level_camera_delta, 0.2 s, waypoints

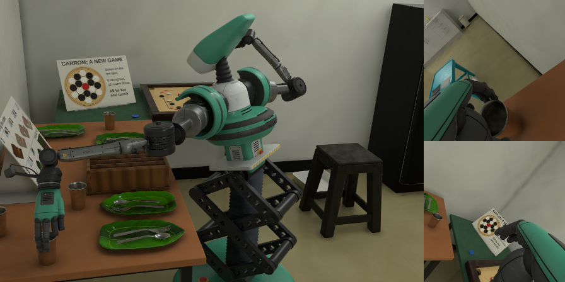R 9 461 2266, -44 88 17, -83 -47 31, 96, tips 15 -12 123, 21 106 124, 4 106 125, -13 107 122, -28 104 102. L -426 744 1121, -1 100 0, -23 0 97, 63, tips 15 -8 124, 23 -86 125, 6 -86 125, -10 -40 66, -21 -39 60. Base. Camera 816, 2 36 93, 100 -4 0

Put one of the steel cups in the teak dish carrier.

R500500500t500500500i500500500 L500500500500500500491t500495500i500505500m500505500r499500500l501500500 B500500500
